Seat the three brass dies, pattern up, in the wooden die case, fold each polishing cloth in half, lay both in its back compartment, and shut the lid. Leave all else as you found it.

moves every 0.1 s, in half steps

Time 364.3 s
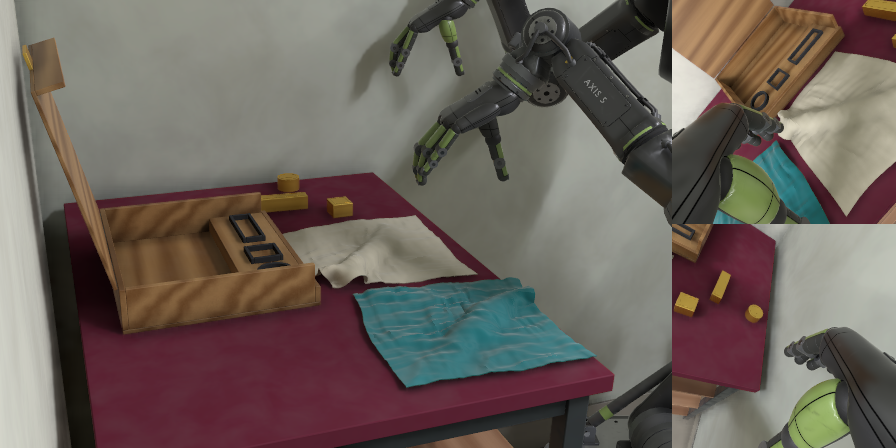C522 R542580642500600500400500499096t515488623i521606624m504606625r487607622l472604602e605590671 L545596537501600500600499501096t515512623i521394624m504394625r487393622l472396602e612585485

R502498500 L502498500
Le497484488
L502496502e494460468
Le491444459
Le491440459
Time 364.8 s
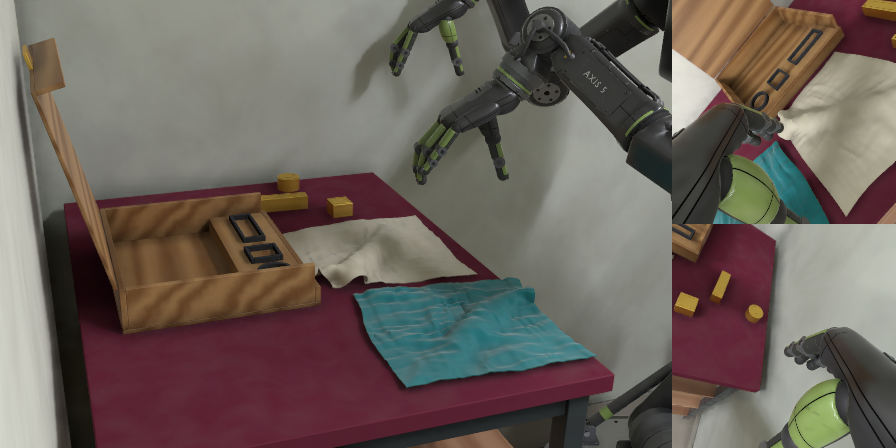C522 R542580642500600500400500499096t515488623i521606624m504606625r487607622l472604602e605590671 L545596537501600500600499501096t515512623i521394624m504394625r487393622l472396602e611578480

Le491440463
L502498502e492440469
Le492440475
Le492440479
Le493442483
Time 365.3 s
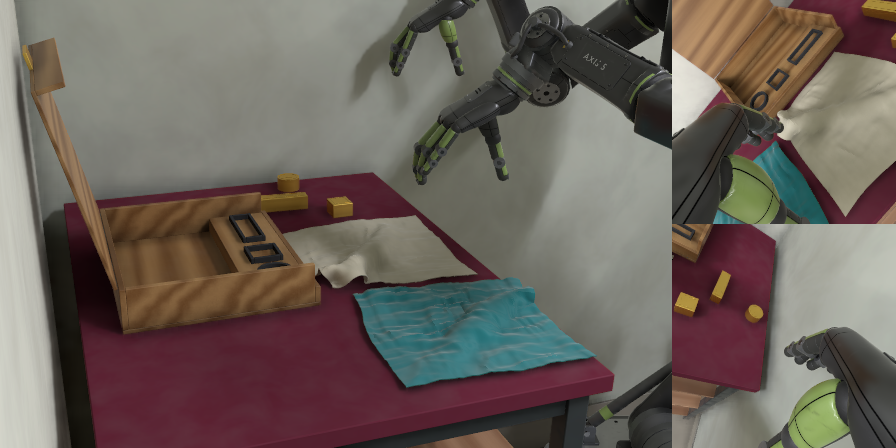C522 R542580642500600500400500499096t515488623i521606624m504606625r487607622l472604602e605590671 L545596537501600500600499501096t515512623i521394624m504394625r487393622l472396602e608562472

Le493446486
L502496502e493444488
L502498502500502500500e495444488
Le494444494
L502498502e494448496
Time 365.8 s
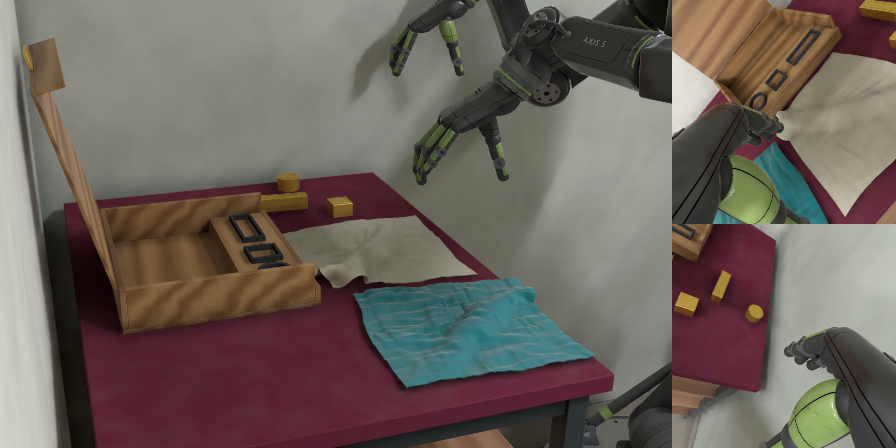C522 R542580642500600500400500499096t515488623i521606624m504606625r487607622l472604602e605590671 L545596537501600500600499501096t515512623i521394624m504394625r487393622l472396602e607546469

Le496468498
hold
hold
hold
L502498500
B501501501
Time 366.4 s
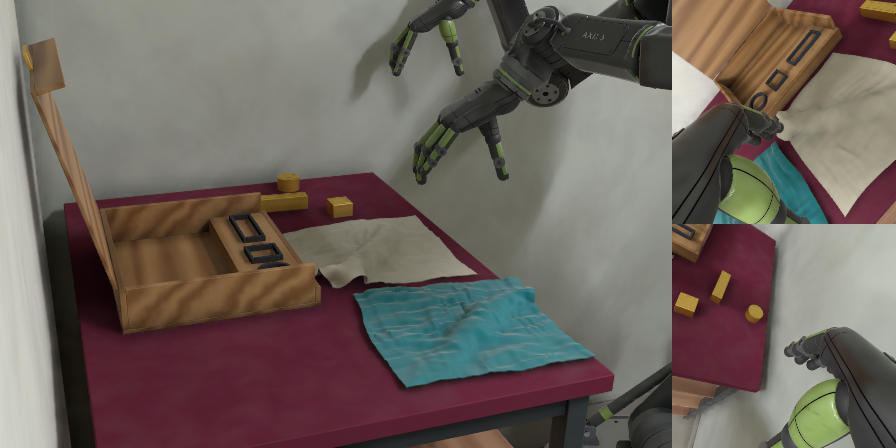C522 R542580642500600500400500499096t515488623i521606624m504606625r487607622l472604602e605590671 L545596537501600500600499501096t515512623i521394624m504394625r487393622l472396602e606542469

B506507506
B513517513
L498500494502500500500 B521528521
B528537529
B533543534
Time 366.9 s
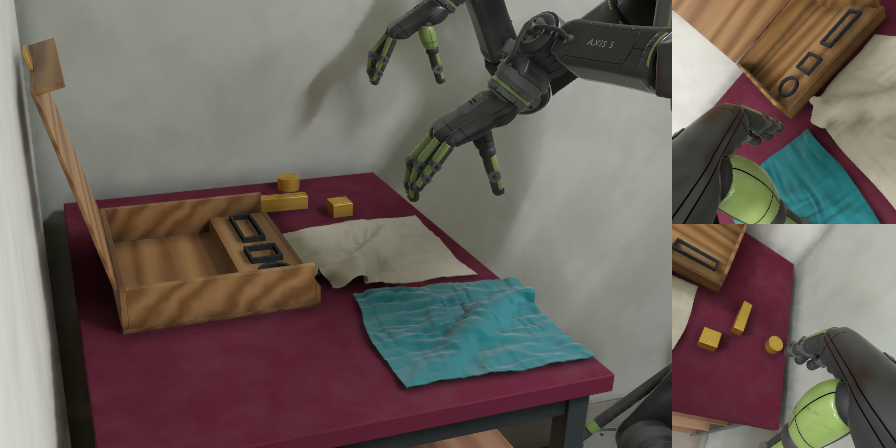C522 R531580624499600500400499493096t515488623i521606624m504606625r487607622l472604602e591590655 L540596519501600500600499507096t515512623i521394624m504394625r487393622l472396602e606542454

B536548537
B537549538
B536548538
L506496504 B533544535
B529538530
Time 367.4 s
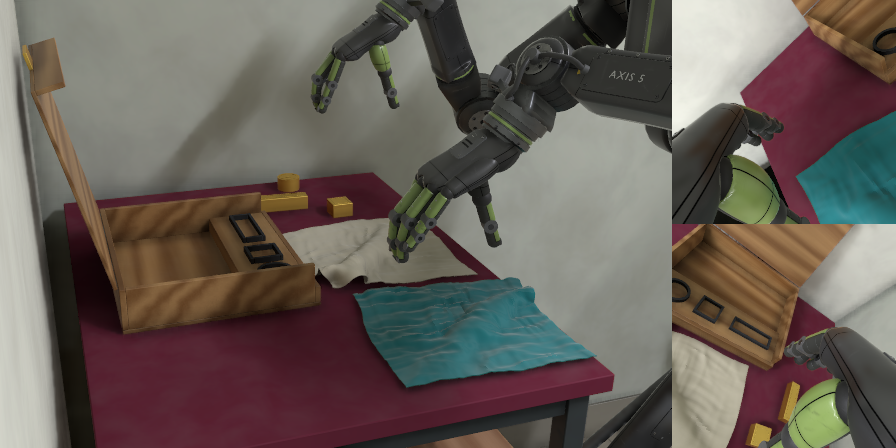C522 R507580572500600500403500478096t515488623i521606624m504606625r487607622l472604602e564591618 L532596470501600501598499522096t515512623i521394624m504394625r487393622l472396602e606542420

B523529524
B515520516
B507510508
hold
hold
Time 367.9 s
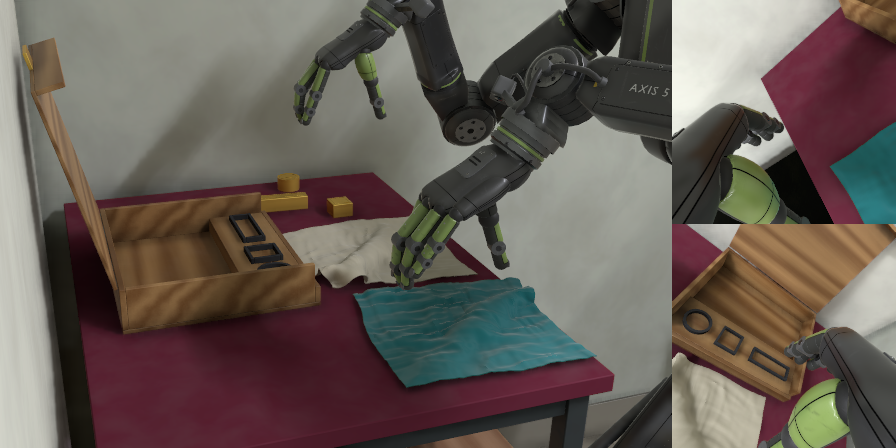C522 R502580559500600500404500474096t515488623i521606624m504606625r487607622l472604602e555591603 L532596458501600501597499526096t515512623i521394624m504394625r487393622l472396602e608542407

hold
hold
hold
hold
hold
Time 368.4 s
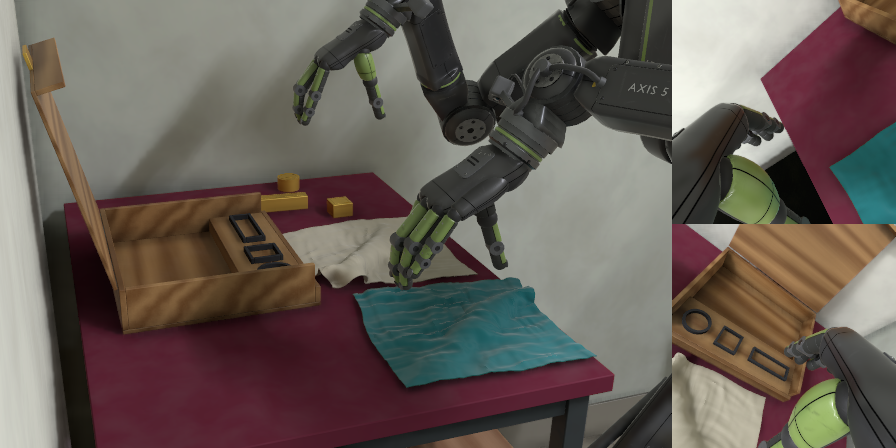C522 R502580559500600500404500474096t515488623i521606624m504606625r487607622l472604602e555590603 L531596458501600501597499526096t515512623i521394624m504394625r487393622l472396602e608542408

hold
hold
hold
hold
Ri501500500r500487501l500497502
Ri502500500m501500500r500460494l502476507
